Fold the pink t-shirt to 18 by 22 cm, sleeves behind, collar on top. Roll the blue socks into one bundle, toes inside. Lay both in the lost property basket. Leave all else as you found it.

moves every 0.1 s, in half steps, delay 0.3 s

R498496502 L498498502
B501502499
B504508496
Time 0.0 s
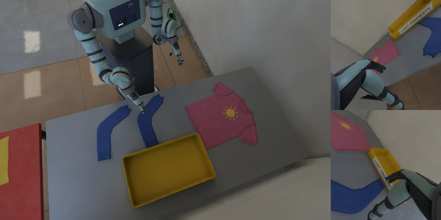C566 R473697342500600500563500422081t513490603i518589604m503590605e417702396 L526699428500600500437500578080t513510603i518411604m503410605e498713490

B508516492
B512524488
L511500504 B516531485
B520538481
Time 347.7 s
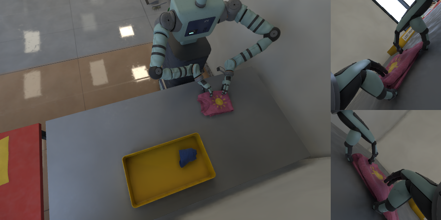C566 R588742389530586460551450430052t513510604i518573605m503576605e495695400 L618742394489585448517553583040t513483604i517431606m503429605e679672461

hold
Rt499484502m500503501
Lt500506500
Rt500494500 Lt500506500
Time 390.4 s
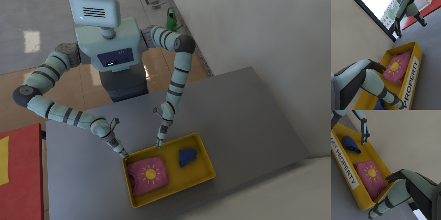C566 R451709285511598486560482422081t512492604i518587605m504587605e365639327 L504709301496598482525518595080t513508604i518413605m503413605e530620384

R459484547500500502500t500498500 L510484567502508500500e530486548
R459482547 L512482567500508500500i500498499
R457482549i500502500m500501500 L514482567500508502500t500501500m500499500e539498557
R460484545 L511484561502508502500e543508558
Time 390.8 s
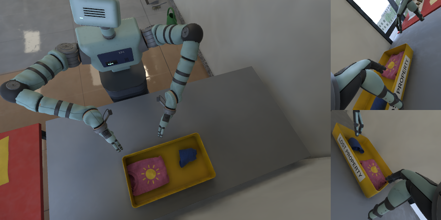C566 R442706295511598486560482422081t512491604i518587605m504588605e354637331 L507706316495598483531518594080t513510603i518413605m503412605e537616396

R476490528 L506490538502506500500
hold
L500498502
hold
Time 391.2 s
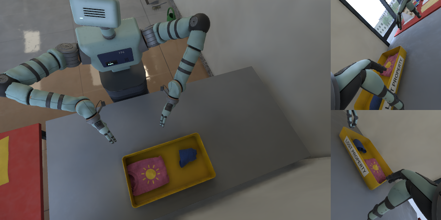C566 R434703303511598485560482422081t513490603i518589604m504589605e347635335 L509703328493598483535518592080t513510603i518414605m503411605e544616406

hold
hold
hold
hold
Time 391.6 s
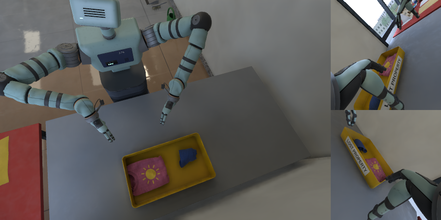C566 R433703304510599486560483422081t512490603i518587605m504589605e346635336 L509703329493598484536517591080t512511603i518414605m503411605e545616408

hold
hold
hold
hold
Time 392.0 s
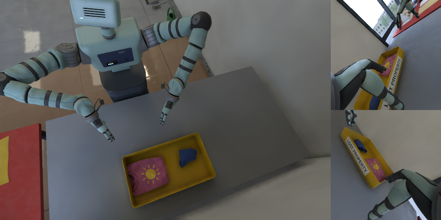C566 R433703304510598486560483422081t512490603i518587605m504589605e346635336 L509703330493598484536518591080t512511603i518414605m503411605e545616408

hold
hold
hold
hold
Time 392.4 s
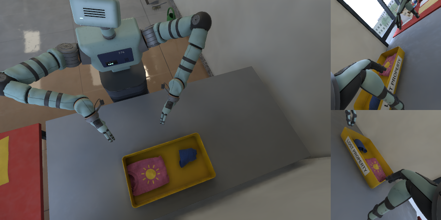C566 R433703304510598486560483422081t512490603i518587605m504589605e346635336 L509703329493598484536517591080t512511603i518414605m503411605e545616408

hold
hold
hold
hold
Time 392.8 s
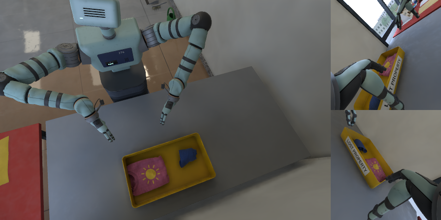C566 R433703304510598486560483422081t512490603i518587605m504589605e346635336 L509703329493598484536517591080t512511603i518414605m503411605e545616408

done
